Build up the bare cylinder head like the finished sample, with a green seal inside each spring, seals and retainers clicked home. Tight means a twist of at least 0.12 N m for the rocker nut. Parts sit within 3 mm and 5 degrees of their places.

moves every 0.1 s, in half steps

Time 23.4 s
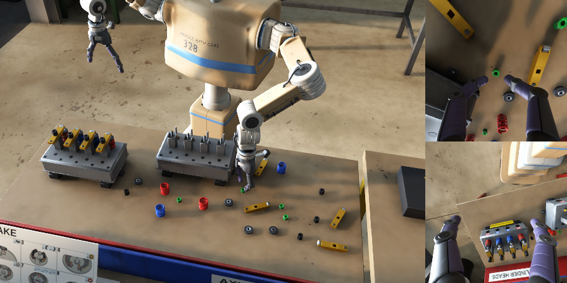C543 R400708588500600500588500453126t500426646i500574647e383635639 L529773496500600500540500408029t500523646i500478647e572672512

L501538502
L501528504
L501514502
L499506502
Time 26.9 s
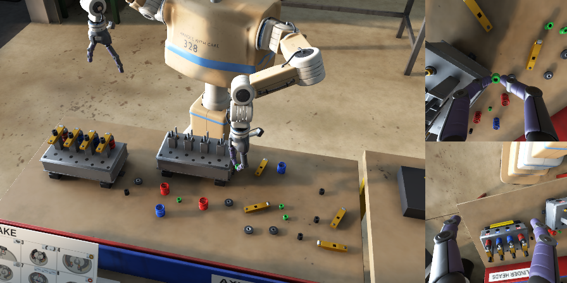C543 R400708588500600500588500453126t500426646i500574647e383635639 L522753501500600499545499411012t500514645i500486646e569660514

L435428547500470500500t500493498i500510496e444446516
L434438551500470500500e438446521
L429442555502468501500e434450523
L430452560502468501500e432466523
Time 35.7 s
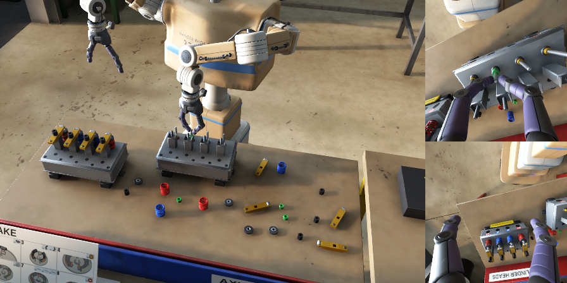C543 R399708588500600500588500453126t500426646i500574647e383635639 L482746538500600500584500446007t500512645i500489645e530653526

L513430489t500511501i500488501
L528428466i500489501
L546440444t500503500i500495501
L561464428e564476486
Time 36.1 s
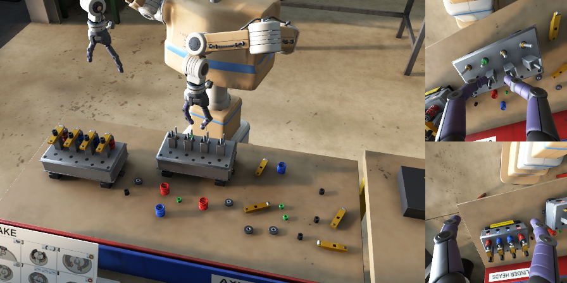C543 R400708588500600500588500453126t500426646i500574647e383635639 L487732531500600500584500446029t500523646i500477646e539645525

L569488423500502500500
L571504422
L571512422
L572518424501502498500
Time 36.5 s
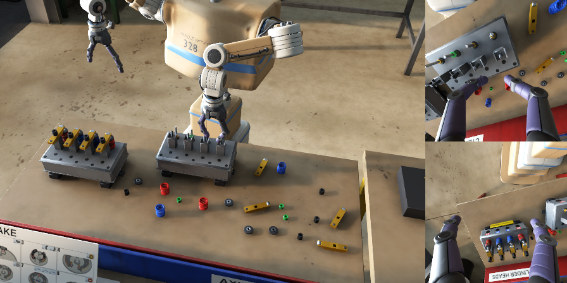C543 R400708588500600500588500453126t500426646i500574647e383635639 L503733512499600501584501445029t500523646i500477646e553645521

L574524427
L573528429498502499500e544516489
L573528431
L575530431498502499500
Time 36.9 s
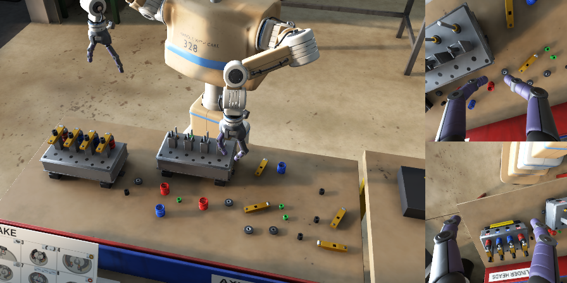C543 R400708588500600500588500453126t500426646i500574647e383635639 L516738499500600501583501444029t500523646i500477646e564648518

L576534434498502499500
L577536438498502499500e537540487
L578536441e532542488
L580540441498502499500e532548488
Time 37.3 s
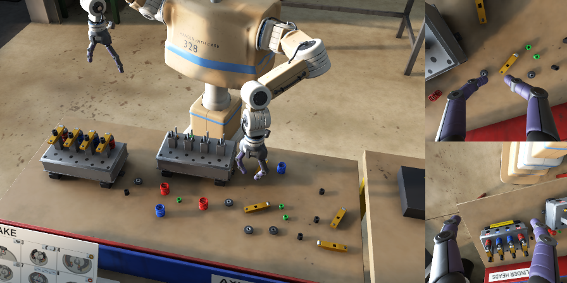C543 R400708588500600500588500453126t500426646i500574647e383635639 L534747483500600501582501443029t500523646i500477646e572656516

L581542445
L582542452498502499500
L583544454e518544495
L581548460498502499500e516552494
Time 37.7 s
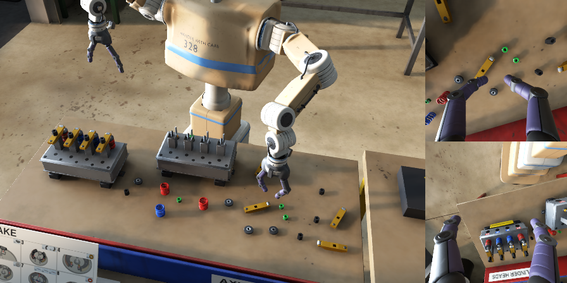C543 R400708588500600500588500453126t500426646i500574647e383635639 L551757472500600501581501442029t500523646i500477646e579664515

L579550470e516550496
L562542478498502499500e509542496
L544536485e502538494
L523522492
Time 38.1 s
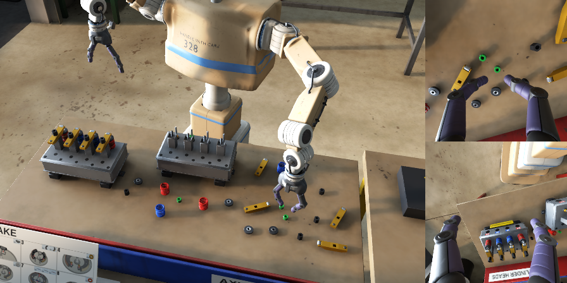C543 R400708588500600500588500453126t500426646i500574647e383635639 L563766467500600501581501441029t500523646i500477646e582674514

L507506498
hold
hold
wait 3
L496496505
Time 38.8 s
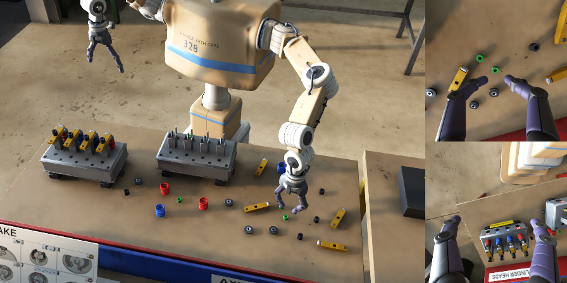C543 R400708588500600500588500453126t500426646i500574647e383635639 L564767467500600500581500441029t500523646i500477646e582675514

hold
L496496505
L499496504
hold
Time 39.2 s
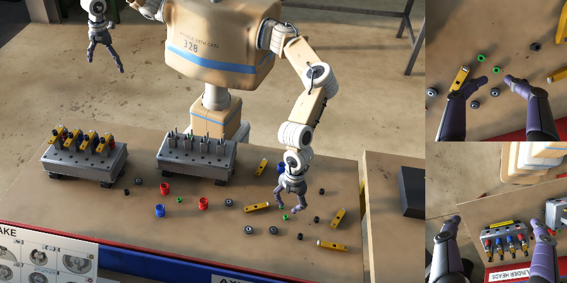C543 R400708588500600500588500453126t500426646i500574647e383635639 L563767467500600500581500441029t500523646i500477646e582674514

hold
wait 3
L499512504
L499528504
L501542502
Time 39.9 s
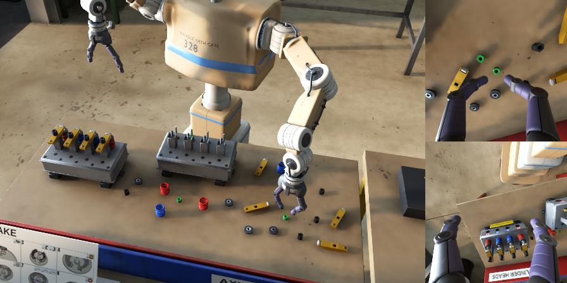C543 R400708588500600500588500453126t500426646i500574647e383635639 L563770467500600500581500441029t500523646i500477646e581676514

L501544502
L499536504
L499524504
L501512502
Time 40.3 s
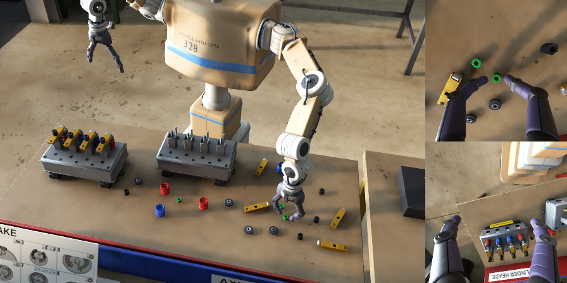C543 R400708588500600500588500453126t500426646i500574647e383635639 L563778467500600500581500441029t500523646i500477646e579682513

L501506502
hold
hold
Lt500498499i500504499
Lt500494499i500509498
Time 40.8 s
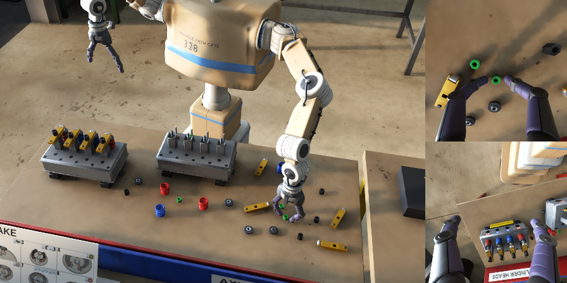C543 R400708588500600500588500453126t500426646i500574647e383635639 L563779467500600500581500441028t500523645i500478646e579682513

L499496504t500491497i500512496
L496484507t500493498i500510497
L490472514t500495499i500507499
L491476512i500504500
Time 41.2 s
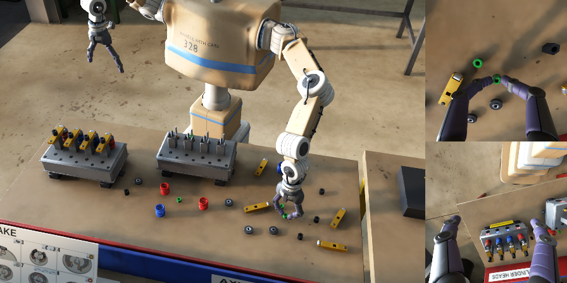C543 R400708588500600500588500453126t500426646i500574647e383635639 L562777468500600500581500441012t500516644i500487644e580680514

Li500504499
Lt500495499i500506498
hold
hold
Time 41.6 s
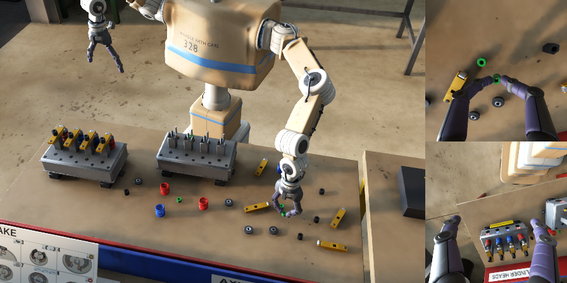C543 R400708588500600500588500453126t500426646i500574647e383635639 L562776468500600500581500441011t500515644i500487644e580680514

Lt500495499i500507498
hold
hold
hold
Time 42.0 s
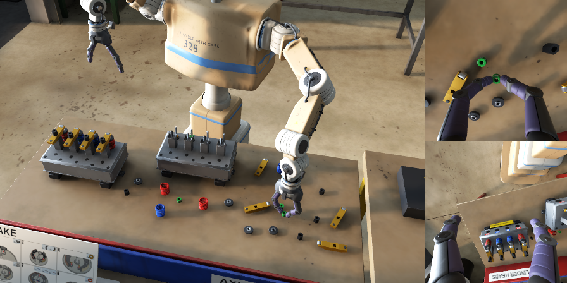C543 R400708588500600500588500453126t500426646i500574647e383635639 L562776468500600500581500441011t500515645i500487645e580680514

L499482504t500494498i500508497
L495466509
L485448519
L473436530
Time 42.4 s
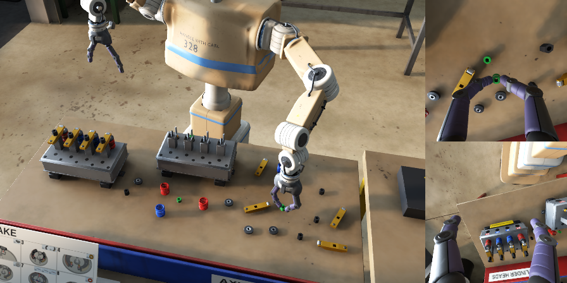C543 R400708588500600500588500453126t500426646i500574647e383635639 L559768471500600500581500441011t500514645i500487645e583676514

L459426545
L447426558500498500500
L439432564e498456506
L436436568502498501500e484448504
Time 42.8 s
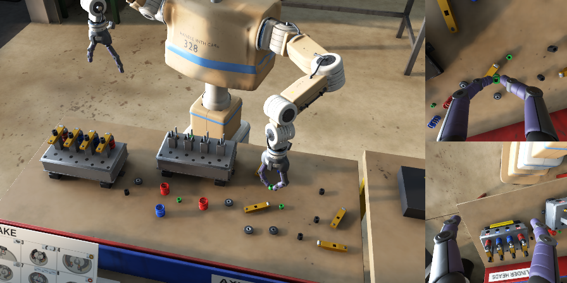C543 R400708588500600500588500453126t500426646i500574647e383635639 L548754482500600499581499442011t500514645i500487645e587667516

L433440571e474448503
L430442574502496501500e468448504
L429446576e462450504
L430448574e453454504
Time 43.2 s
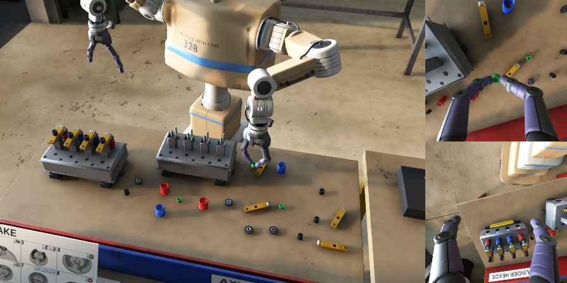C543 R400708588500600500588500453126t500426646i500574647e383635639 L534742497500600499582499443011t500514645i500487645e582656517

L430454574504498501500e448454507
L428456576e442456507
L427460579502498499500
L427466579502498501500
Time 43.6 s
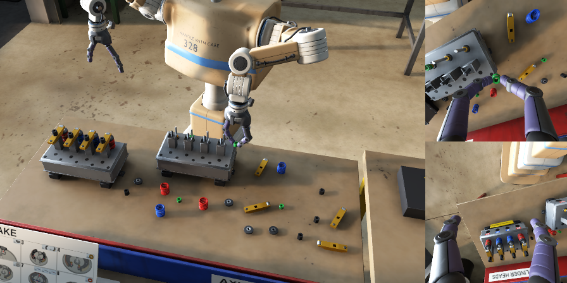C543 R400708588500600500588500453126t500426646i500574647e383635639 L519734512501600499583499444011t500514645i500487645e571647519

L425474579502498501500
L425484579502498501500
L427502579502498501500
L432518573e421506509
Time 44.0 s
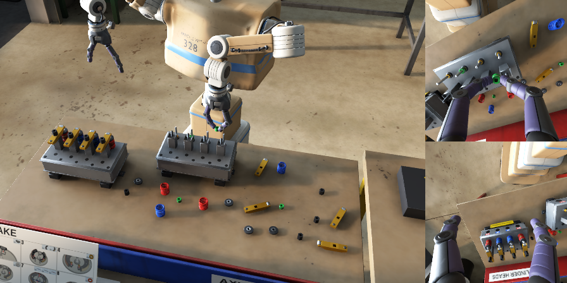C543 R400708588500600500588500453126t500426646i500574647e383635639 L503733529501600500584499446011t500514645i500487645e555645521

L450528555501498502500e436512507
L467532537
L485522519
L498510508
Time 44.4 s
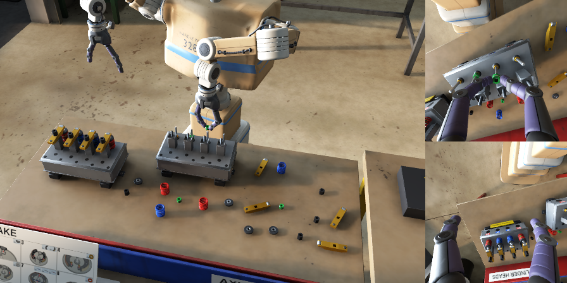C543 R400708588500600500588500453126t500426646i500574647e383635639 L496738535500600500584500447011t500514645i500487645e545647522

L501500502
L502498501500500500500
hold
hold
hold
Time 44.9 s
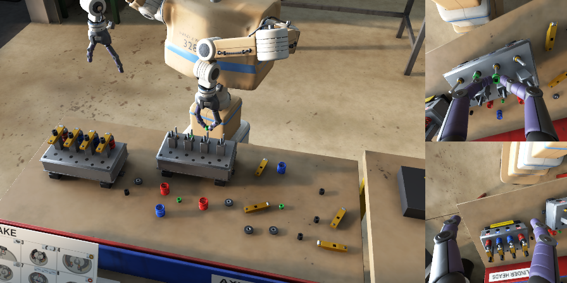C543 R400708588500600500588500453126t500426646i500574647e383635639 L496739535500600500584500447011t500514645i500487645e544648522

hold
L506498502
L506498500
hold
hold
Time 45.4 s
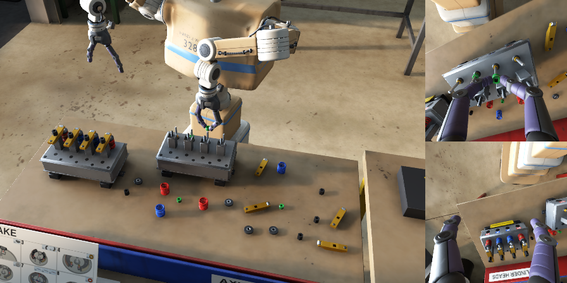C543 R400708588500600500588500453126t500426646i500574647e383635639 L497739535500600500584500446011t500514645i500487645e545648521

L504498501
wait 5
L499502502
L499506502
L501510502
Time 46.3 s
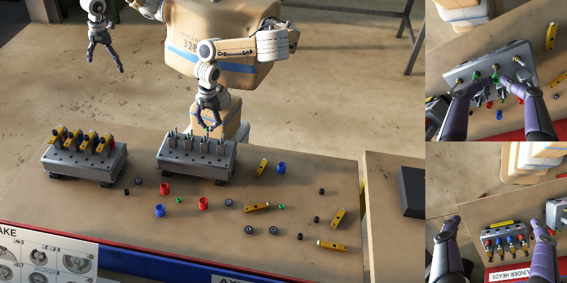C543 R400708588500600500588500453126t500426646i500574647e383635639 L496739535500600500584500447011t500514645i500487645e544648521

L501516502
L501526502
L502538501
L504544501
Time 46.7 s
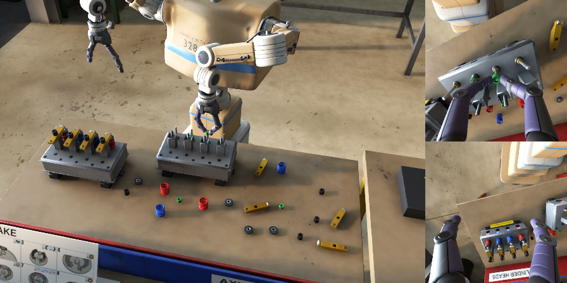C543 R400708588500600500588500453126t500426646i500574647e383635639 L496745535500600500584500446011t500514645i500487645e543652520

L504542501
L502528501
L502514501
hold
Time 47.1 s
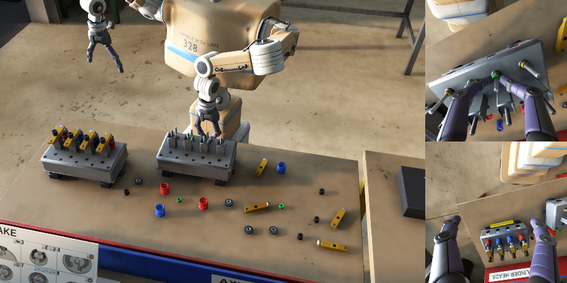C543 R400708588500600500588500453126t500426646i500574647e383635639 L496752535500600500584500446011t500514645i500487645e541657519

L503500503
hold
hold
L502498501t500496499i500507498
Lt500499499i500502499
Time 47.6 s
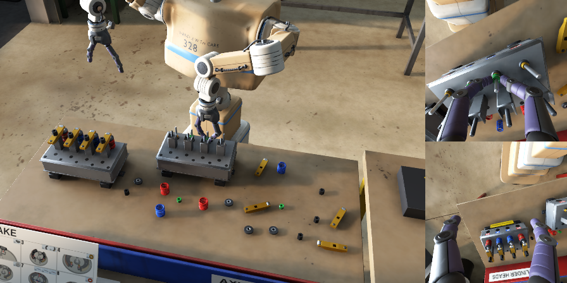C543 R400708588500600500588500453126t500426646i500574647e383635639 L496752535500600500584500446011t500515645i500487645e541657519

Lt500501500i500499500
Lt500503500i500497500
hold
Li500498500
Lt500502500i500498500
L504490501i500497501
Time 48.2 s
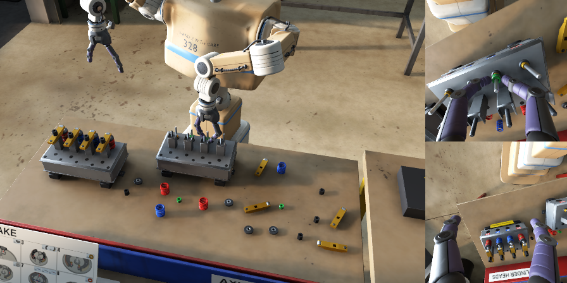C543 R400708588500600500588500453126t500426646i500574647e383635639 L496752535500600500584500446019t500519645i500483645e541657519

L504482501t500502500
L502480501i500498501
L502482501t500501501i500498501
hold
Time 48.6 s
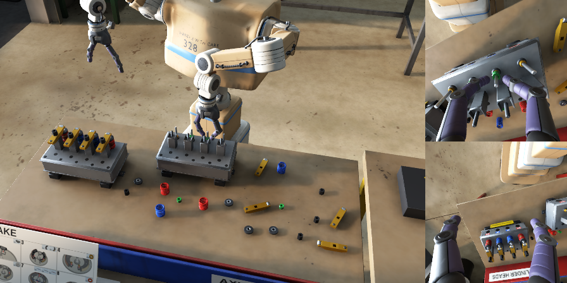C543 R400708588500600500588500453126t500426646i500574647e383635639 L496749535500600500584500446023t500520646i500481646e542655519

hold
hold
Lt500494500i500505500
hold
Lt500494500i500505500
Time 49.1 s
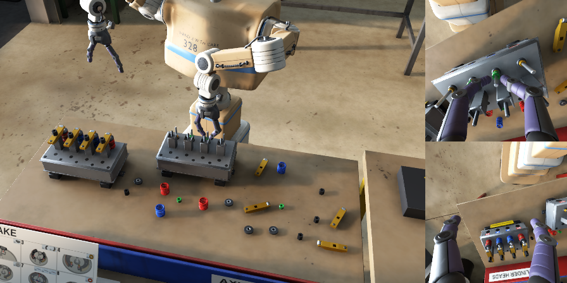C543 R400708588500600500588500453126t500426646i500574647e383635639 L496749535500600500584500446014t500515646i500484647e542655519

Lt500494500i500505500
Lt500494500i500505500
Lt500494500i500505500
Lt500500499i500505500
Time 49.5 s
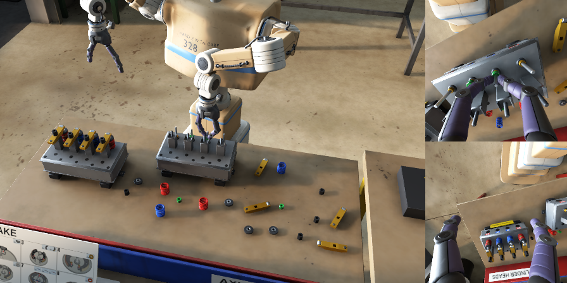C543 R400708588500600500588500453126t500426646i500574647e383635639 L496749535500600500584500446004t500510647i500489647e542655519

Li500505500
Lt500494498i500506498
Lt500489496i500510494
Lt500486495i500515492
L503502503
L501508502
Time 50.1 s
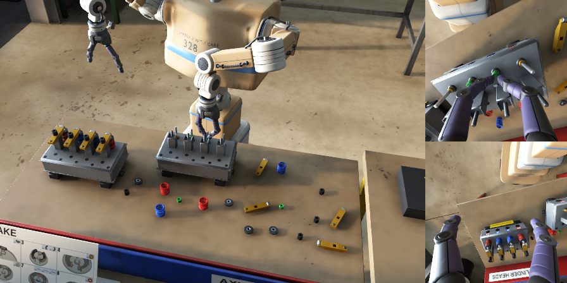C543 R400708588500600500588500453126t500426646i500574647e383635639 L496749535500600500584500447001t500509646i500491646e542655519

L501516502
L501522502
L503524503
L504528501
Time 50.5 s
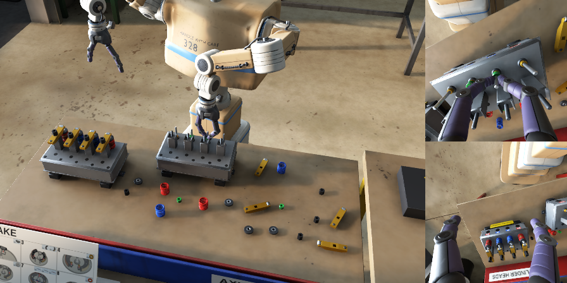C543 R400708588500600500588500453126t500426646i500574647e383635639 L496750535500600500585500447001t500510646i500492644e542656519

L504528501
hold
hold
L506506502t500494498i500507499e499496502
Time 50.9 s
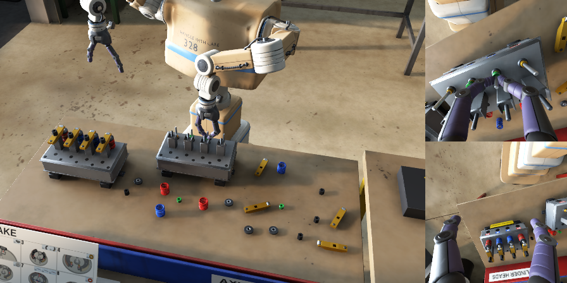C543 R400708588500600500588500453126t500426646i500574647e383635638 L496750535500600500585500447001t500510646i500492643e541656519

L505486504t500500501i500501500
L503474503t500502500i500499500
L503460503t500504499i500497499
L508442500t500512499i500489500
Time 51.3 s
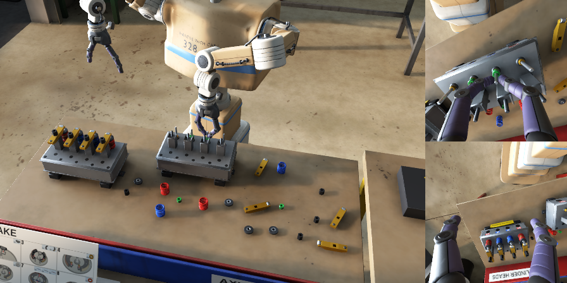C543 R399708588500600500588500453126t500426646i500574647e383635639 L496746535500600500585500447006t500512646i500490645e543652520

L513428489t500512499i500486501
L528428464500504500500t500507500i500491502
L545442442500508500500
L560470425500512500500
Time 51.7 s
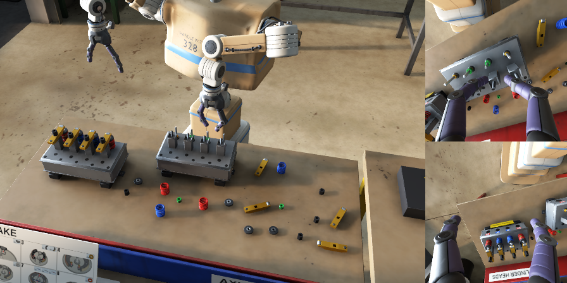C543 R400708588500600500588500453126t500426646i500574647e383635639 L501732528500600500583500444028t500523646i500478646e553644521

L566494418500514500500
L570514418500514500500e558510491
L571524422498514499500
L572532424498514499500
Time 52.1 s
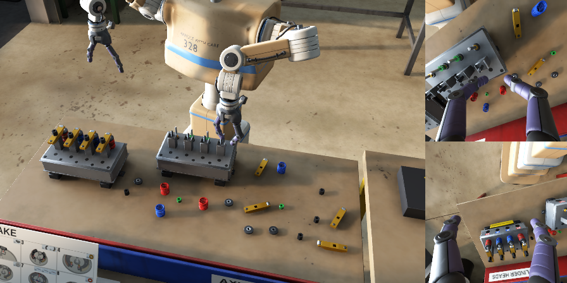C543 R400708588500600500588500453126t500426646i500574647e383635639 L515734510499600501577501436028t500523646i500478646e566646519

L573536429498514499500
L575540431498512499500
L576542434498512499500
L577546438498514499500
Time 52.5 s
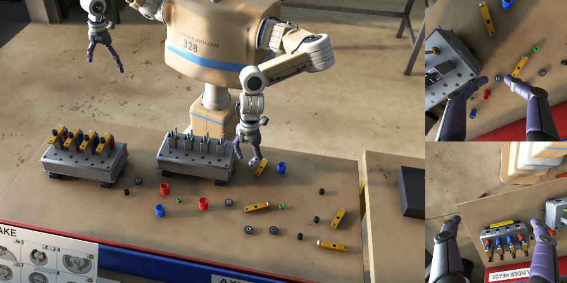C543 R400708588500600500588500453126t500426646i500574647e383635639 L531743495499600501571501429028t500523646i500478646e577653517

L575546444498514499500
L580550449498514499500e533544494
L578552457498514499500e535552495
L580558464498514499500e534558497
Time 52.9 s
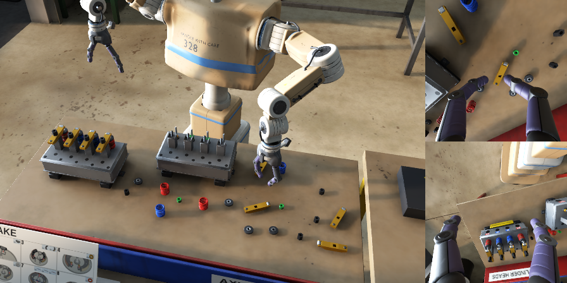C543 R400708588500600500588500453126t500426646i500574647e383635639 L547754484499600501563501422028t500523646i500478646e585662517

L576558471498512499500e533554501
L561552481e520542501
L541538488e515534500
L520522495
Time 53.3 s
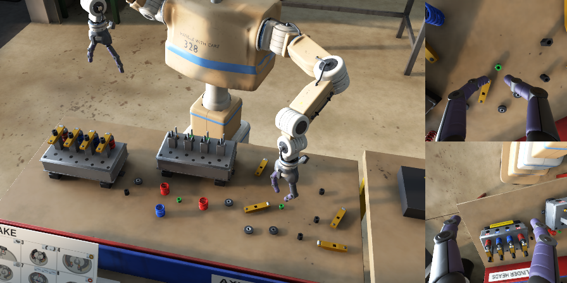C543 R400708588500600500588500453126t500426646i500574647e383635639 L560765479499600501559501419028t500523646i500478646e590671517

L508508500498500499500
hold
hold
hold
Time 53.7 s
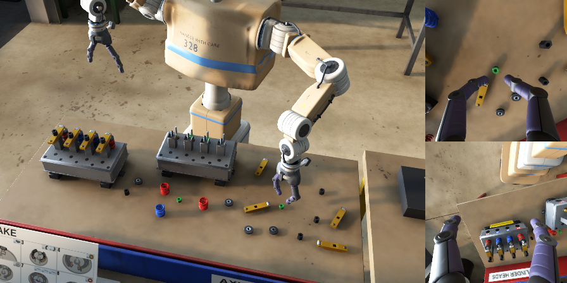C543 R400708588500600500588500453126t500426646i500574647e383635639 L561767478500600500559500419028t500523646i500478646e591672517

hold
L499498502
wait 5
L499496504
L496496505
hold
hold
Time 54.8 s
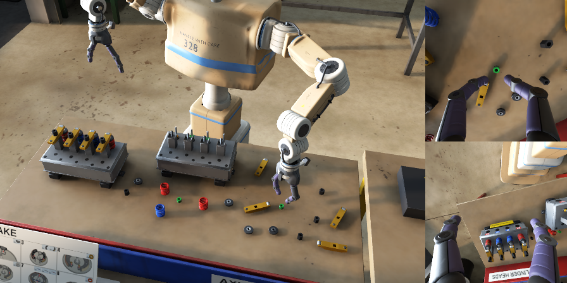C543 R400708588500600500588500453126t500426646i500574647e383635639 L561767479500600500559500419028t500523646i500478646e591672517

L499496502
hold
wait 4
L501512502
L501528502
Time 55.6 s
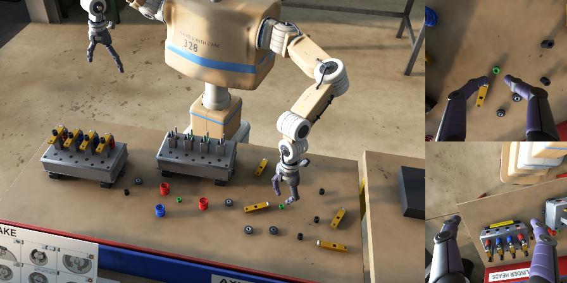C543 R400708588500600500588500453126t500426646i500574647e383635639 L561769478500600500559500419028t500523646i500478646e591673517

L501540502
L501544502501502498500
L499538502
L499524502498500499500
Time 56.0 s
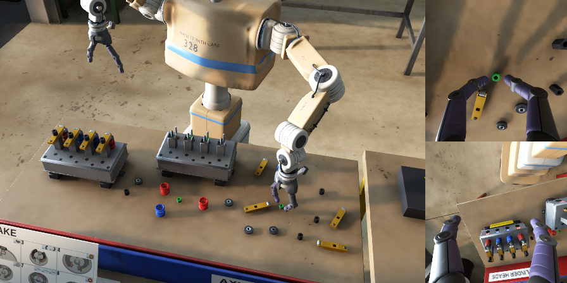C543 R400708588500600500588500453126t500426646i500574647e383635639 L561778478501600501558500419028t500523646i500478646e588678516

L501514504
hold
L499500502
L499498502i500499500
hold
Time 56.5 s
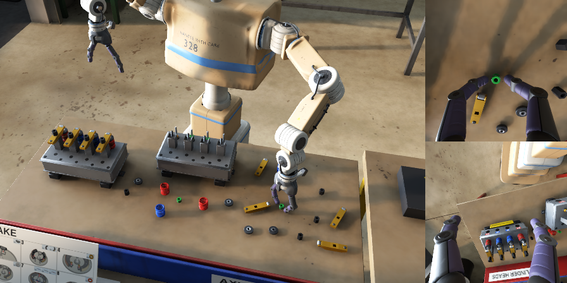C543 R400708588500600500588500453126t500426646i500574647e383635639 L561779478501600500558500419028t500523646i500478646e588679516

hold
Lt500495500i500504500
hold
Lt500495500
Lt500495500i500504500
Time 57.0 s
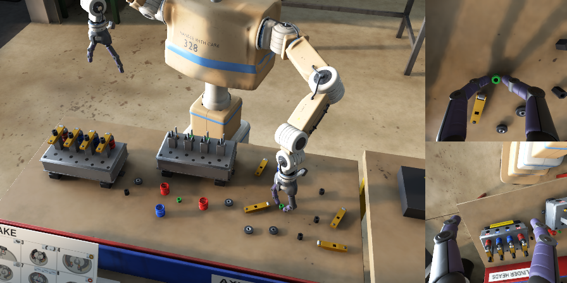C543 R400708588500600500588500453126t500426646i500574647e383635639 L561779478501600500558499419020t500518646i500481646e588679516

Lt500495500i500504500
Lt500495500
Lt500495500i500504500
Lt500498499i500502499
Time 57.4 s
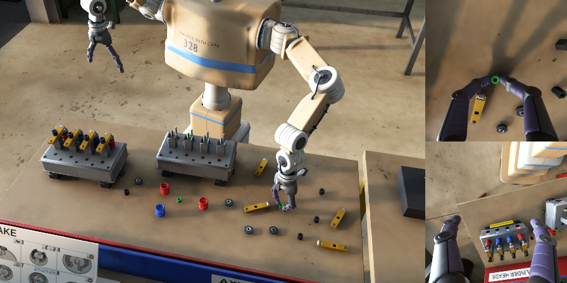C543 R400708588500600500588500453126t500426646i500574647e383635639 L561779478501600500558499419013t500514646i500484647e588679516

Lt500496498i500507497
Lt500493497i500511496
L498490506
L495480509t500493497
